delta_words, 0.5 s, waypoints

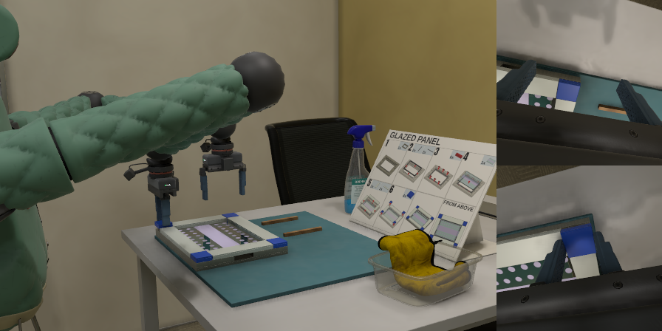R -247 417 1505, 0 100 0, -44 0 90, 39. L -84 382 1650, 0 100 0, 90 0 44, 110. Camera 476, -1 18 98, 100 3 0

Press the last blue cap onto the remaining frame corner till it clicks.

R right 2 down 6 tipaway 0 close 8 L right 0
